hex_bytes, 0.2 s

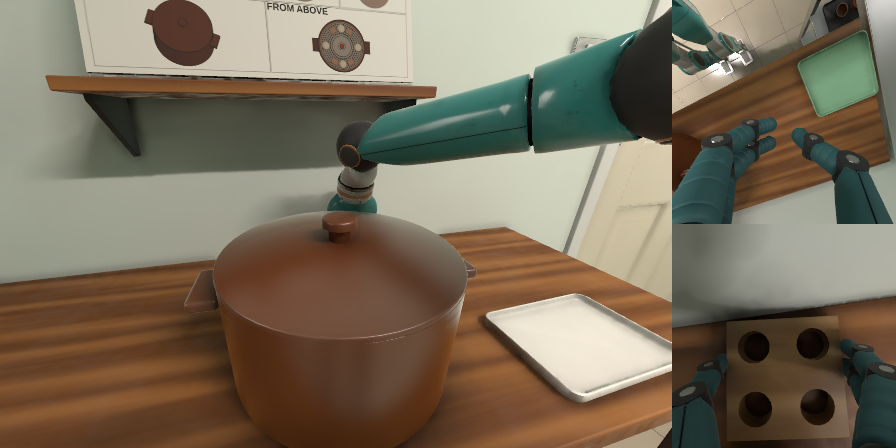R 21 255 496, -6 91 40, 99 0 15, 120, tips 0 -69 146, 12 68 147, -12 68 147. L -381 69 101, 1 100 0, -97 1 24, 16, tips 0 17 146, 12 -16 147, -12 -16 146. Base. Head -14 22. Camera 277, 0 37 93, 100 0 0

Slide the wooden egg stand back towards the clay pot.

80080080080080080007A8007BF7F28008417EE8008427ED800800800800800800E01800800800800800800800800800800800800800800
